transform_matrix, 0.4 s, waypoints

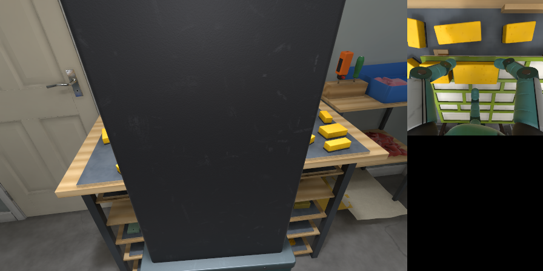R 523 3 984, 10 2 -99, -45 -89 -6, 82, tips 0 -50 153, 43 25 153, -42 24 152. Base. Camera -343 12 1404, 83 -1 -55, -5 -100 -5
matrix: 0.890 -0.445 0.100 0.523 -0.449 -0.893 0.017 0.003 0.082 -0.060 -0.995 0.984; gripper: 0.082; thumb: 0.000 -0.050 0.153; index: 0.043 0.025 0.153; middle: -0.042 0.024 0.152
base: 0.000 0.000 0.000

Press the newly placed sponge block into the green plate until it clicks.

matrix: 0.890 -0.445 0.098 0.555 -0.449 -0.893 0.017 0.005 0.080 -0.060 -0.995 0.978; thumb: 0.000 -0.049 0.153
